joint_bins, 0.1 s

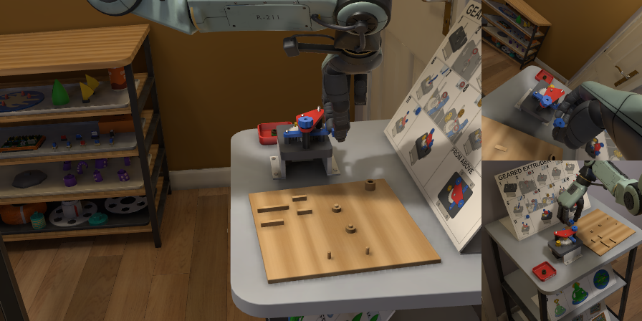R joints 31 24 66 36 -96 -100, 566 -159 109, 1 -1 -100, 34 94 -1, 17, tips 20 38 148, 30 74 149, 8 73 150, -13 51 67. Torso joints 825. Camera 193 -927 483, 22 86 -45, 96 -28 -7

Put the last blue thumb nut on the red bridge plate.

120 127 134 128 120 127 4 128 128 128 128 128 128 128 128 128 128 128 128 128
